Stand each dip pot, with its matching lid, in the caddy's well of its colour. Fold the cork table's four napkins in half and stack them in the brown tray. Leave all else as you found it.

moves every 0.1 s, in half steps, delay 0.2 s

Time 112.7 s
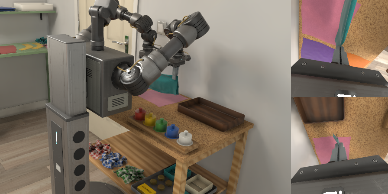C522 R550633650500600500434500425002e558549592 L511633685500600500434500425002e451546708

L501502502 B500500423
B500500424
B500500431
B500500438
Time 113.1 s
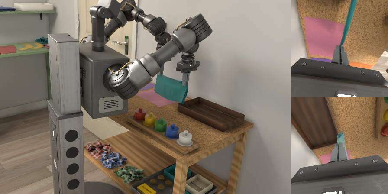C522 R561633623500600500419500441002e555549565 L531633665500600500419500442002e477546702

B500500447
L498500504 B500500457
B500500471
R498500501 B500500485
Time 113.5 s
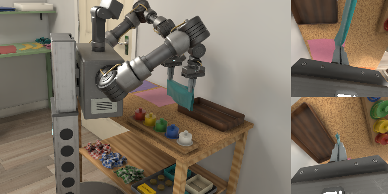C522 R564633600500600500410500456002e549549543 L542633647500600500410501457002e498546692

R498500504 L497500505
hold
hold
hold
